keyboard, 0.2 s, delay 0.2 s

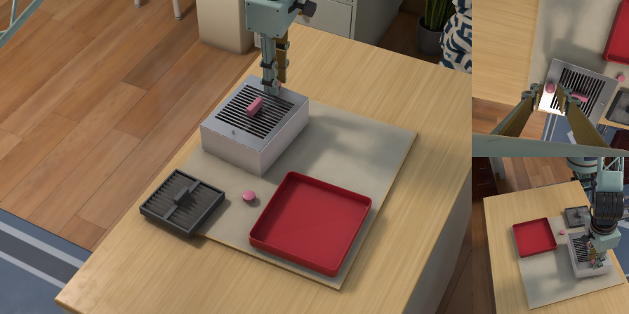R 37 1079 1257, 0 100 0, -41 0 -91, 35. Camera 2001, -3 73 69, 100 5 0

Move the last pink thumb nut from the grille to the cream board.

> e18
